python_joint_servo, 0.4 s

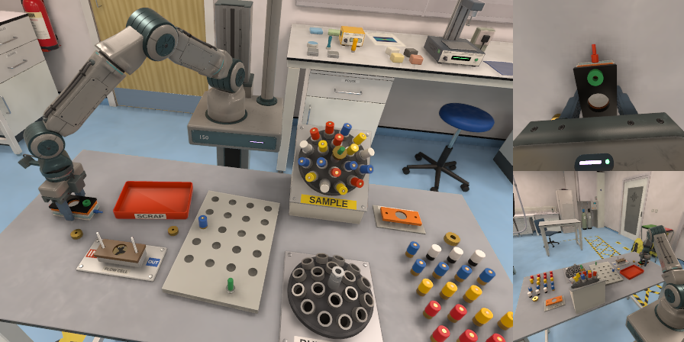R joints 21 52 -20 79 20 52 46, 575 -334 12, 0 0 -100, -100 4 0, 52. Torso joints 517. Camera 1119 183 653, -77 -4 -63, -9 99 5
arm.servo_j([0.367, 0.914, -0.348, 1.373, 0.352, 0.911, 0.803])
arm.gripper.move(0.052)
torso.move(0.517)

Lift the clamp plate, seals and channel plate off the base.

arm.servo_j([0.367, 0.915, -0.347, 1.371, 0.352, 0.912, 0.803])
arm.gripper.move(0.067)
